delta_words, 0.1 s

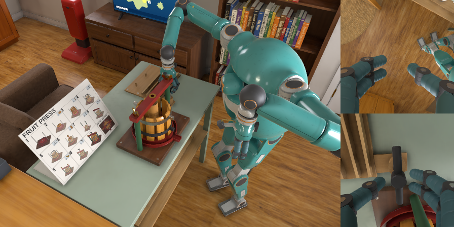R -6 1029 1203, 3 100 -2, 88 -4 -48, 36, tips 0 -27 145, 12 27 146, -12 25 146. L 227 761 582, -1 100 0, 12 0 99, 32, tips 0 25 146, 12 -24 146, -12 -24 147. Base. Camera 1129, 0 71 70, 100 0 0

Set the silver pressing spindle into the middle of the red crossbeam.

R down 4 tipaway 0 close 8t500504500i500496500m500495500 L right 0 tipaway 0 open 1t500500500i500500500m500500500
